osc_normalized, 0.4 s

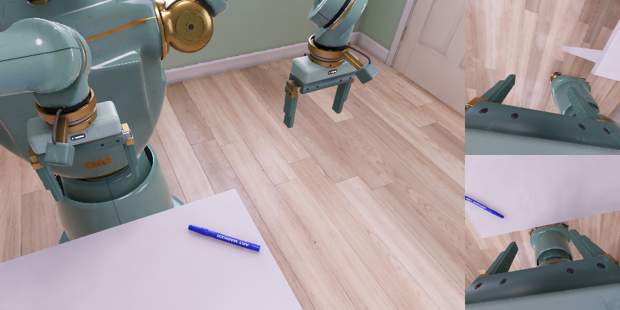R 414 9 142, 1 0 -100, 2 -100 0, 105. L 379 428 125, -1 0 -100, 2 -100 0, 105. Camera 833 54 553, -66 29 -70, 39 92 1

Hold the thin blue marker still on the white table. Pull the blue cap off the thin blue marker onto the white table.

[0.110, 0.263, -0.113, 0.031, -0.054, 0.352, -0.45, 0.283, -0.365, -0.071, -0.058, 0.122, 0.352, -0.45]
